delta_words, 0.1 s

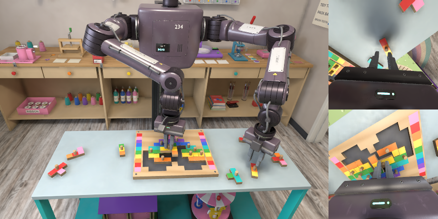R 36 580 656, 0 100 0, -96 0 28, 10. L 359 591 595, -1 100 -1, 70 0 -71, 24. Base. Camera 651, 2 53 85, 100 -3 0

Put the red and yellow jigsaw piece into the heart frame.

R right 3 down 7 tipaway 0 close 10 L right 13 down 6 near 2 ccw 1 B500500500
